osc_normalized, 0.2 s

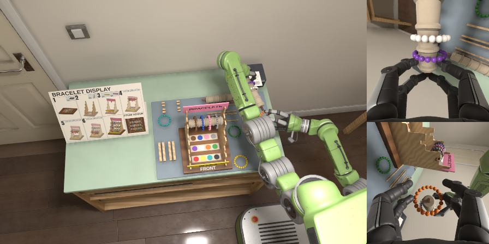R 496 171 223, 41 89 -21, -6 25 97, 60, tips 19 -38 147, 18 38 147, -18 40 146, -18 -40 146. L 708 225 229, 15 -48 -87, -21 84 -50, 29, tips 19 22 145, 18 -23 146, -18 -10 144, -18 9 144. Base. Camera -45 622 1474, 41 -6 -91, -12 -99 1

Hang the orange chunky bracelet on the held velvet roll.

[0.003, 0.000, 0.001, 0.000, 0.000, 0.000, 0.05, 0.000, 0.000, 0.000, 0.000, 0.000, 0.000, 0.000, -0.013, -0.006, 0.000, 0.000, 0.000, 0.000, 0.000, 0.000, 0.000, 0.000, 0.000, 0.77, 0.000, 0.000, 0.000, 0.000, 0.000, 0.000, 0.000, 0.000, 0.000, 0.000, 0.000, 0.000, 0.000, 0.000, 0.000]
